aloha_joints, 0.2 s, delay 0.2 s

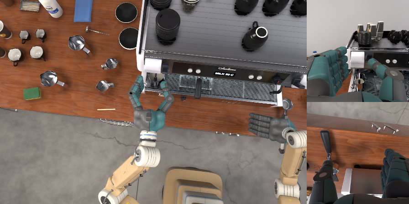R joints 45 17 93 19 -115 -80, 646 -230 113, 33 2 -94, -9 100 -1, 156, tips 0 -96 181, 43 93 184, 14 93 184, -14 93 184, -43 93 184. L joints 43 66 110 38 -64 125, 690 420 502, 99 5 -12, 5 -100 1, 64, tips 0 47 180, 43 -43 183, 14 -43 183, -14 -43 183, -43 -43 183. Torso joints 535. Camera 491 386 1335, 16 2 -99, 11 -99 -1
[0.750, 1.147, 1.918, 0.668, -1.119, 2.180, 0.41, 0.000, 0.047, 0.180, 0.043, -0.043, 0.183, 0.014, -0.043, 0.183, -0.014, -0.043, 0.183, -0.043, -0.043, 0.183, 0.781, 0.289, 1.624, 0.330, -2.010, -1.401, 1.00, 0.000, -0.096, 0.181, 0.043, 0.093, 0.184, 0.014, 0.093, 0.184, -0.014, 0.093, 0.184, -0.043, 0.093, 0.184, 0.535]

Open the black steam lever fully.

[0.883, 1.038, 1.785, 0.645, -1.162, 2.048, 0.41, 0.000, 0.046, 0.180, 0.043, -0.044, 0.183, 0.014, -0.044, 0.183, -0.014, -0.044, 0.183, -0.043, -0.044, 0.183, 0.781, 0.288, 1.625, 0.329, -2.011, -1.401, 1.00, 0.000, -0.096, 0.181, 0.043, 0.093, 0.184, 0.014, 0.093, 0.184, -0.014, 0.093, 0.184, -0.043, 0.093, 0.184, 0.535]
